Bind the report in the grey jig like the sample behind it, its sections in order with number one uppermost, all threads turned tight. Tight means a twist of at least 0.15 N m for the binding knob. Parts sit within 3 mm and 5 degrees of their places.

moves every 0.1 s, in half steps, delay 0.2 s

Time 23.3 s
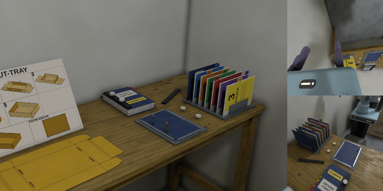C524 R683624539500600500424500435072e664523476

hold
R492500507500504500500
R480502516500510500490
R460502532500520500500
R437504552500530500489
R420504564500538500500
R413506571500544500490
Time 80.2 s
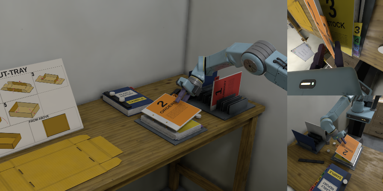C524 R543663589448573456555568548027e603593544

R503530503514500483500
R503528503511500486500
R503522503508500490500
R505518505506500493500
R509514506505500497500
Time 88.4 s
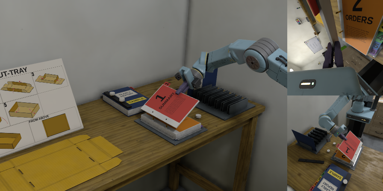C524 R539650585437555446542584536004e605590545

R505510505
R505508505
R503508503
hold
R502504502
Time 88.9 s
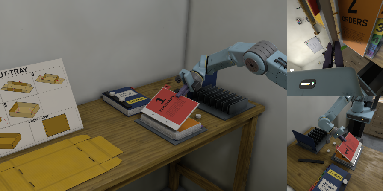C524 R540653586437554445542584535004e605593547

hold
hold
hold
R500500500500500498506
R500502500502500498511
hold
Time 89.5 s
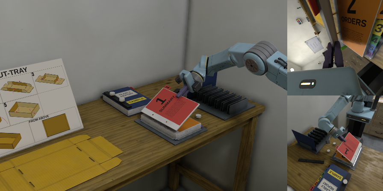C524 R540654586436554445541584535005e606594547

R498500498502500498511
R502506500505500495500
R505512503508500492500
R507520506511500488500
R508524508514500485504
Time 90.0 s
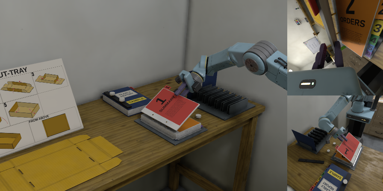C524 R540655586437557446543582537023e605593546

R508526508514500485500
R508528508512500484500
R509530506512500484500
R507530506514500485506
R505528505514500485500
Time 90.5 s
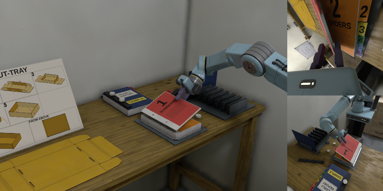C524 R542661589446570453553571546027e602594544

R505528505516500483503
R503524503514500483500
R502520500512500484500
R503520503508500490500
R505520505508500493500
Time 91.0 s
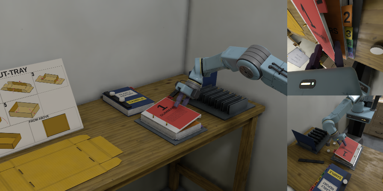C524 R544669590458583463563556554035e598596540

R508516508
R510508508503500497503
R514494511503500497500
R514478511505500495500
R513454515510496492500
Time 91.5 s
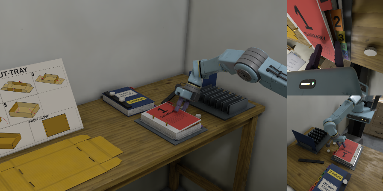C524 R546673592463588468566548557037e596598539

R512434521517490487496
R515426536527476490500
R516428549532462495495
R518430559533456497500
R517432561535454498497
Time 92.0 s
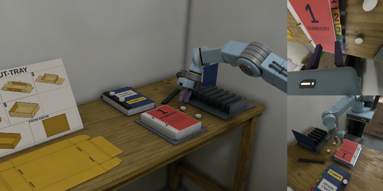C524 R549660597473594478564535569035e598591537

R517432561535454498500
R517432561536454496497
R518436566536454496500
R520446566535454498500
R522460568535454500500
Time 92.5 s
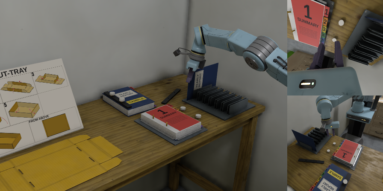C524 R554641614480598500527506596027e604588542

R525470571535454498500
R529484574535456498500
R532494577535456498500
R534500579535454498500
R534504579533454497500
